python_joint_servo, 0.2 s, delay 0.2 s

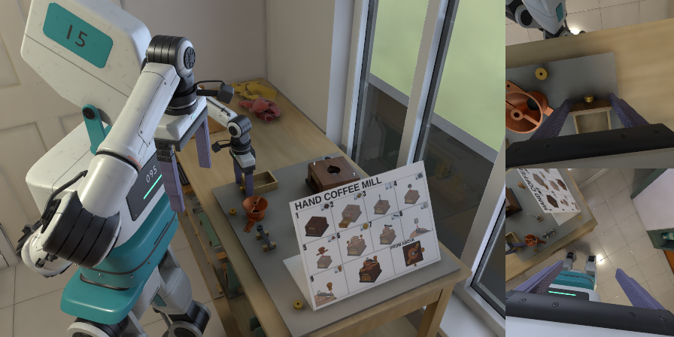R joints 132 24 -74 93 -45 115 -94, 294 -83 484, 0 0 -100, 0 -100 0, 128. L joints 94 115 -119 132 71 -73 -120, 210 448 29, 0 0 -100, -63 78 0, 94. Torso joints 377. Base. Camera 615 -675 1001, -25 76 -60, 96 28 -4
right.servo_j([2.312, 0.411, -1.296, 1.628, -0.780, 2.007, -1.638])
right.gripper.move(0.128)
left.servo_j([1.646, 2.008, -2.083, 2.307, 1.235, -1.267, -2.103])
left.gripper.move(0.094)
torso.move(0.377)
base.move(0.000, 0.000, 0.000)

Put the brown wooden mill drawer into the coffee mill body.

right.servo_j([2.312, 0.412, -1.296, 1.630, -0.779, 2.007, -1.638])
left.servo_j([1.646, 2.022, -2.035, 2.321, 1.265, -1.305, -2.113])
left.gripper.move(0.086)
